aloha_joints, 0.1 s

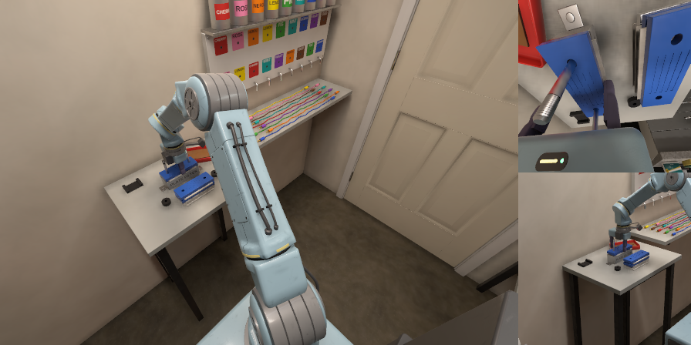R joints 21 44 19 86 -33 62 -104, 629 -100 59, -1 0 -100, -100 0 1, 68. Torso joints 463. Base. Camera -1 127 635, 52 -50 -69, -70 -72 0
[0.374, 0.769, 0.327, 1.510, -0.578, 1.074, -1.814, 0.95, 0.463, 0.000, 0.000, 0.000]

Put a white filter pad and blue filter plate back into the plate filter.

[0.379, 0.742, 0.332, 1.510, -0.577, 1.105, -1.831, 0.95, 0.463, 0.000, 0.000, 0.000]
